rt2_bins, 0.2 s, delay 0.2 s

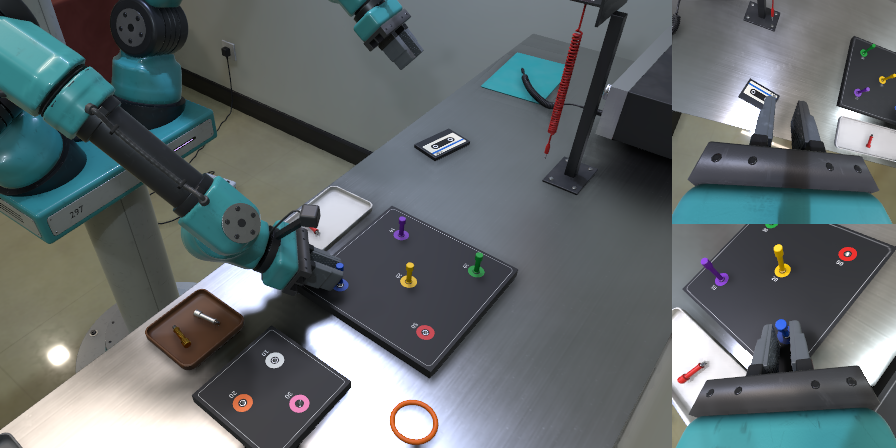R 741 -90 895, 62 55 -55, 66 -75 0, 17. L 628 317 1057, 75 5 -66, 7 -100 1, 23. Camera 1122 -577 1543, -45 60 -66, 81 59 -2

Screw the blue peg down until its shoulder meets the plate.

0 142 140 128 128 128 128 210 128 128 128 128 128 128 193
